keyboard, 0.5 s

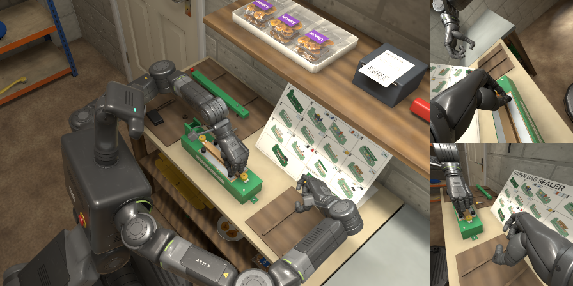R 241 1055 655, -47 85 24, 17 -18 97, 21, tips 16 22 106, 17 72 108, 6 43 74, -10 40 66, -22 39 59. L 51 1104 786, 0 100 0, -65 0 76, 0, tips 15 -38 125, 16 -54 126, 6 -44 74, -10 -40 66, -22 -39 60. Base. Camera 2000, 0 77 63, 100 0 0

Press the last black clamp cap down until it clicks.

R> x1 L> f4 thumb 1 -4 -2 index 1 4 -2 middle 0 0 -2 ring 0 0 -3 little 0 0 -3
